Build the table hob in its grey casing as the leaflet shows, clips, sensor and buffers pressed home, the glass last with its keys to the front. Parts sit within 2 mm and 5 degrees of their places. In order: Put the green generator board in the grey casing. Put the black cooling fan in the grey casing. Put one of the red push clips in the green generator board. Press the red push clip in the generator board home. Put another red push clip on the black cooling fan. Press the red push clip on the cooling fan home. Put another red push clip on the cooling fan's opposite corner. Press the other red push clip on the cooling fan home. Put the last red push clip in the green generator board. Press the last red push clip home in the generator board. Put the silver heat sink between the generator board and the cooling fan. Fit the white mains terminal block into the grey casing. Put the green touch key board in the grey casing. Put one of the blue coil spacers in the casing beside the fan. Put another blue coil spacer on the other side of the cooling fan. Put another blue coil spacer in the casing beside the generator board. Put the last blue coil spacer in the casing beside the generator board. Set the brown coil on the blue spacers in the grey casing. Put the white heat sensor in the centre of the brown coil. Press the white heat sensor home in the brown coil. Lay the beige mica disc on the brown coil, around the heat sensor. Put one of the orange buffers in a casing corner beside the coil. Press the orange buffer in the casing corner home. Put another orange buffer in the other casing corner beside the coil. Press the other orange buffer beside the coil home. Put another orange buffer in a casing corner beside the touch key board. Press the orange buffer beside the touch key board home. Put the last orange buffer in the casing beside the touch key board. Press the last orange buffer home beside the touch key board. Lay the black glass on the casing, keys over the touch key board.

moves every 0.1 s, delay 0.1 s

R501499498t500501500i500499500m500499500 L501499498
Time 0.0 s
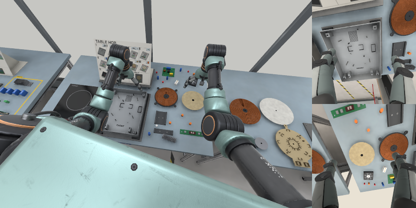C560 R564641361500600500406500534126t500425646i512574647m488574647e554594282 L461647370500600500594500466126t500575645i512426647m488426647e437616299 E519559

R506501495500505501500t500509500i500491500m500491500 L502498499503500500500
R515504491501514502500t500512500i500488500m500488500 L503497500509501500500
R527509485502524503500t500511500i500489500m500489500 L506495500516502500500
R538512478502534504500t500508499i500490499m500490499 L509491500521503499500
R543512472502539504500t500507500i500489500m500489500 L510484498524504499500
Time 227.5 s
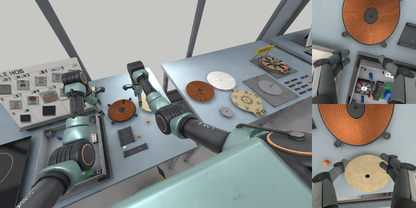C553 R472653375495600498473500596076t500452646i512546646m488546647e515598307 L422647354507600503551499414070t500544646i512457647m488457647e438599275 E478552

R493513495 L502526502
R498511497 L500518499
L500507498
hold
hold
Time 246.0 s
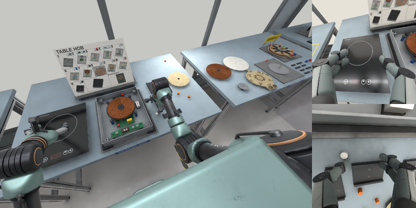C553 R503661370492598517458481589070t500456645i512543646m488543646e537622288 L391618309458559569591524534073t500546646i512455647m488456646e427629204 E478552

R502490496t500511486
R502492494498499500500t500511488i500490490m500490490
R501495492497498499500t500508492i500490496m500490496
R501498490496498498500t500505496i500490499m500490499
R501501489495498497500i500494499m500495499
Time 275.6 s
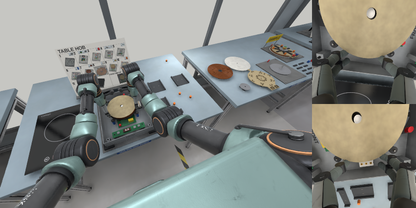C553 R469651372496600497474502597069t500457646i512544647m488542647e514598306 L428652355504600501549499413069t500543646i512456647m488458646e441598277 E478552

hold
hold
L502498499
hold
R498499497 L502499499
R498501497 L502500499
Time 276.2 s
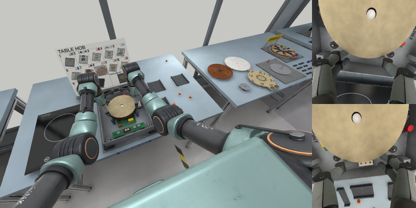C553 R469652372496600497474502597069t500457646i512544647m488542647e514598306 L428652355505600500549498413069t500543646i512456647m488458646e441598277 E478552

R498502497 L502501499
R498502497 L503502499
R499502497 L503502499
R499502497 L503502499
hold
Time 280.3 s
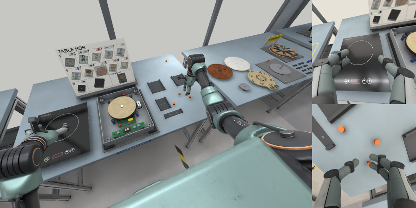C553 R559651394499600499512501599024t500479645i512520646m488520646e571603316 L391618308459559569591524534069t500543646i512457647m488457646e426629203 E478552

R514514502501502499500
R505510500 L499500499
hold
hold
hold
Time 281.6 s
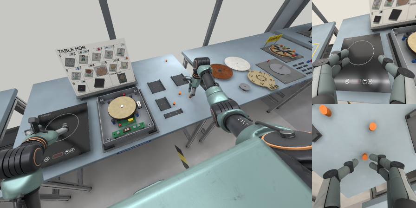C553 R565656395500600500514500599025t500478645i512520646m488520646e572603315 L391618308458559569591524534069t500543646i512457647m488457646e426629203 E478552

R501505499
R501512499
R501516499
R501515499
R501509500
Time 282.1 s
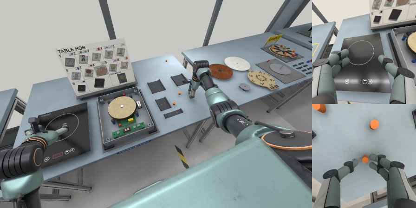C553 R565663395500600500515500599025t500478645i512520646m488520646e571603315 L391618308459559569591524534069t500543646i512457647m488457646e426629203 E478552

hold
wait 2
Rt500505500i500496500m500496500
hold
Ri500496500m500496500
Rt500505500i500496500m500496500
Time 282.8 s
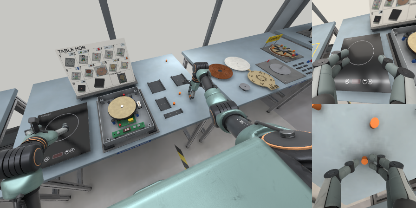C553 R565664395500600500514500599018t500482645i512518646m488517646e571603315 L391618308458559569591524534069t500543646i512457647m488457646e426629203 E478552

Rt500505500i500496500m500496500
Ri500496500m500496500
Rt500505500i500496500m500496500
Rt500505500i500496500m500496500
Rt500499500i500501500m500495500
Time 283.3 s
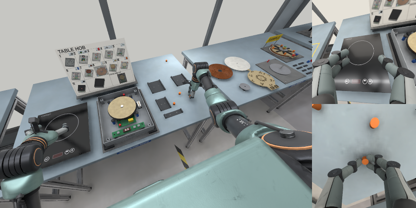C553 R565664395500600500514500599008t500487646i512513647m488512647e571603315 L391618308458559569591524534069t500543646i512457647m488457646e426629203 E478552

Rt500503498i500498499m500498499
Rt500507497i500495498m500496498
Rt500509496i500494498
R500493498m500496498
R500482498i500493498m500496498
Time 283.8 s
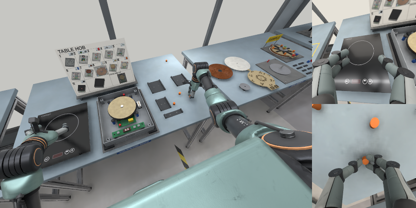C553 R565664395500600500514500599005t500489645i512513646m488511646e571603315 L391618308458559569591524534069t500543646i512457647m488457646e426629203 E478552

R500471499
R500462499
R500460499m500496499
R500468499t500507498i500492497
R500479499t500508497m500495498
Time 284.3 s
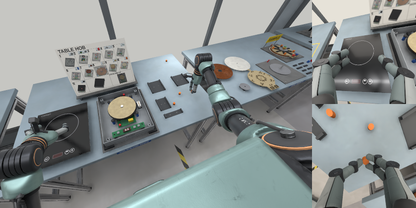C553 R565647395500600500514500599005t500490645i512513647m488510646e574601317 L391618308458559569591524534069t500543646i512457647m488457646e426629204 E478552

R500489499
Ri500491496
Rm500496499
hold
B500501502
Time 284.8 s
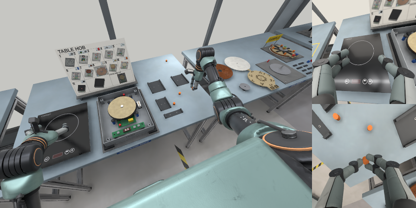C553 R565643395500600500514500599004t500490645i512512646m488509645e574600317 L391618308458559569591524534069t500543646i512457647m488457646e426629203 E478552

B500503509
B501507520
Rt500509496i500490496 B501511533
B501515543
B501519552
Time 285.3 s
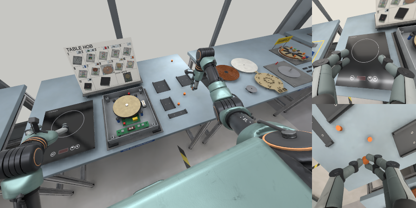C553 R565644395499600500514500599003t500490645i512512646m488509646e570600318 L391618308458559569591524534069t500543646i512457647m488457646e424629201 E478552

B501521560
B501524568
L499499498 B501525572
B501527576
B501528579
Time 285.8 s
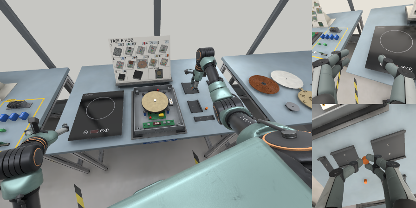C553 R565643395500600500515500599003t500490645i512512646m488509646e569600318 L391618308458559569591524534069t500543646i512457647m488457646e425629200 E478552

B501527577
B501526576
B501525573
B501524568
B501521560
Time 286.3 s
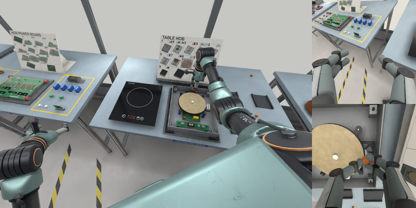C553 R565643395500600500514500599003t500490645i512512646m488509646e571600318 L391618308459559569591524534069t500543646i512457647m488457646e425629201 E478552

B501519554
B501515542
B501511533
B501507522
B501503510
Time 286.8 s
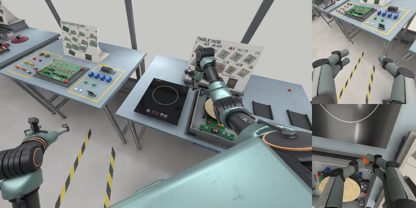C553 R566643395500600500514500599003t500490645i512512646m488509646e574600318 L391618309459559569591524534069t500543646i512457647m488457646e427629203 E478552

hold
hold
hold
hold
hold
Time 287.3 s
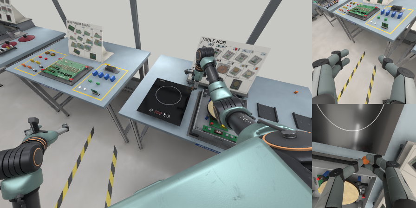C553 R565643395500600500514500599003t500490645i512512646m488509646e574600317 L391618308458559569591524534069t500543646i512457647m488457646e426629203 E478552

hold
hold
hold
R505499499500515500500
R510499499500531500500
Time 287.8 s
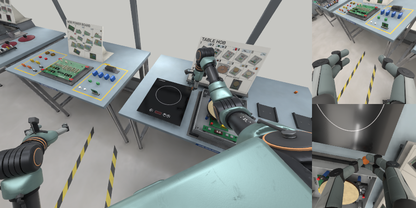C553 R566643395500600500523500597003t500490645i512512646m488509646e575600317 L391618309458559569591524534069t500543646i512457647m488457646e426629203 E478552

R513499499500537500500
R513499499500537500500
R513498499500537500500
R512498499500536500500
R512499499500537500500i500489496
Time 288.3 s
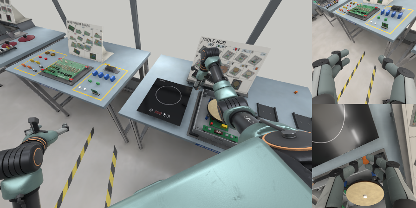C553 R573643395500600500580500560003t500490645i512512646m488509646e579598317 L391618309458559569591524534069t500543646i512457647m488457646e426629203 E478552

R512499499501536500500
R512499499501536500500
R512498499500537500500
R512499499500537500500
R511499499500536500500
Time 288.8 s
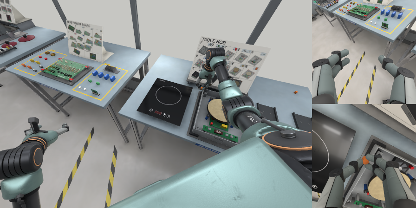C553 R579643396500600500600500497003t500490645i512512646m488509646e582597316 L391618309458559569591524534069t500543646i512457647m488457646e426629203 E478552

R512499499500537500500
R513498499500537500500
R512499499500536500500
R512499499500537500500
R512500499500537500500
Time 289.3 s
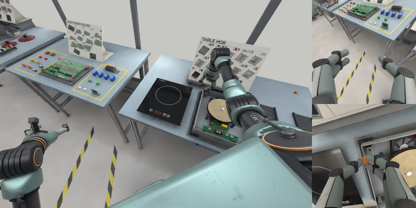C553 R586644396500600500575500434003t500490645i512512646m488509646e585595316 L391618309458559569591524534069t500543646i512457647m488457646e426629203 E478552

R511501499500535500500
R509506499500529500500
R506509499500520500500
R503506498500511499500
hold
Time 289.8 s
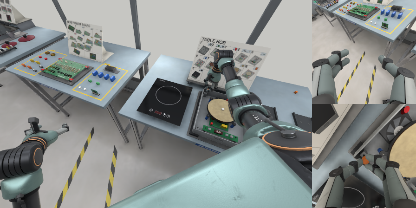C553 R591647396500600500537500407003t500490645i512512646m488509646e586594316 L391618309458559569591524534069t500543646i512457647m488457646e426629203 E478552

hold
hold
R499500501
R498501502
R498502501
R499504500i500488495m500497499
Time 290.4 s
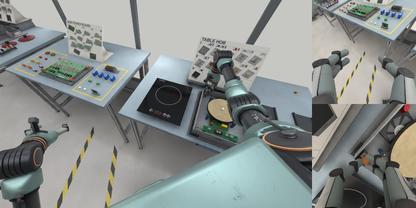C553 R590648397500600500537500407003t500490645i512512646m488509646e585594317 L391618309458559569591524534069t500543646i512457647m488457646e426629203 E478552

R500505499
R500504498
R500504498
R499504499
R499502499
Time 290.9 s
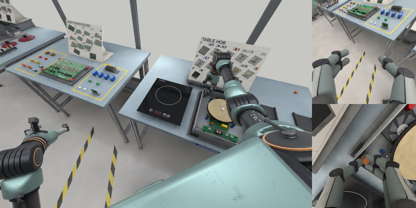C553 R590651397500600500537500407003t500490645i512512646m488509646e584595317 L391618309458559569591524534069t500543646i512457647m488457646e426629204 E478552

hold
hold
Rt500504499i500494498m500498500
Rt500501500i500499500m500499500
Rt500498500i500501500m500501500
Rt500497500i500502500m500503500
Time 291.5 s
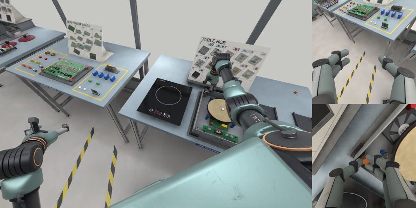C553 R590651397500600500537500407005t500489645i512513647m488510646e584595317 L391618309458559569591524534069t500543646i512457647m488457646e426629204 E478552

Rt500496500i500503500m500504500
Rt500496500i500502499
Rm500503500
Rt500495501
R499496499t500495501
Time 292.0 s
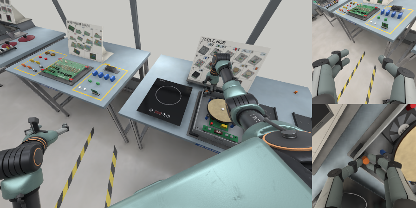C553 R590652397500600500537500407010t500488644i512517646m488514646e584595317 L391618309458559569591524534069t500543646i512457647m488457646e426629204 E478552

R499493499t500495501
R498490500t500495501
R499489499t500495501i500499500
R501491496t500497501
R504495491t500500501m500501500
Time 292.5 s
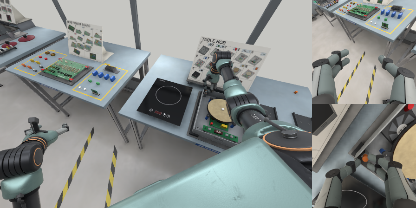C553 R590648397500600500537500407015t500483645i512516646m488514646e586594317 L391618309458559569591524534069t500543646i512457647m488457646e426629203 E478552

R505498488
R505499488t500501500
R503499491
R501499495
Rm500501500
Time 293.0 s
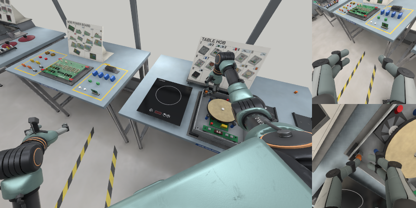C553 R592648392500600500537500407015t500483645i512516646m488515646e590596313 L391618309458559569591524534069t500543646i512457647m488457646e426629204 E478552

hold
hold
R500501498
R500504498
R499506499
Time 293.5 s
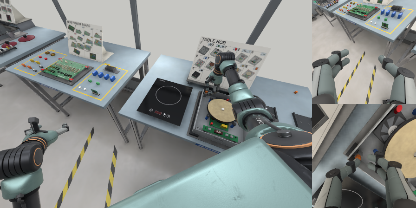C553 R592648392500600500537500407015t500483645i512516646m488516646e590597312 L391618309458559569591524534069t500543646i512457647m488457646e426629204 E478552

R499505499
R499506498
R500509498
R500511498t500498501
R500513498t500496502
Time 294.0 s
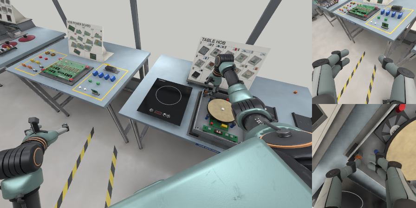C553 R592650393500600501537501407013t500486644i512516646m488516646e590597313 L391618309459559569591524534069t500543646i512457647m488457646e426629204 E478552

R500512497
Rt500494504
R500506496t500493504
R501501496
R500496497t500493504
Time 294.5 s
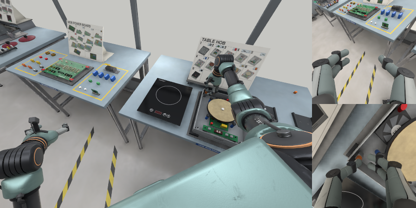C552 R592650393500600501537501407013t500485644i512516646m488516646e590597313 L391618309459559569591524534069t500543646i512457647m488457646e426629205 E478552

R500492498t500493503
hold
R499495498t500501499
Rt500504498
R500498498
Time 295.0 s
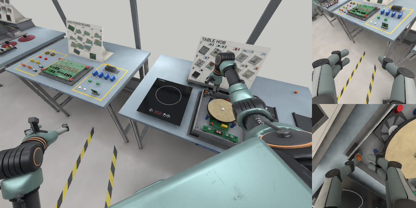C553 R592648392500600500537500407019t500479647i512516646m488516646e590596312 L391618309458559569591524534069t500543646i512457647m488457646e426629204 E478552

R502498498t500498499i500505501m500504501
R506493495m500505500
R513488490
R525491481i500502500m500502500
R536496473
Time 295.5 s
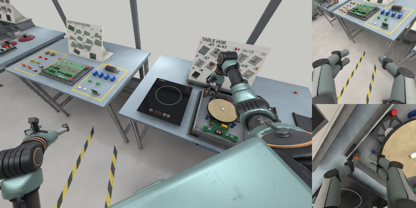C553 R596645389500600500537500407024t500479646i512520647m488520646e598595308 L391618308459559569591524534069t500543646i512457647m488457646e426629203 E478552

R539499472500500501500
R536499474
R528499479
R519498485
R510498492
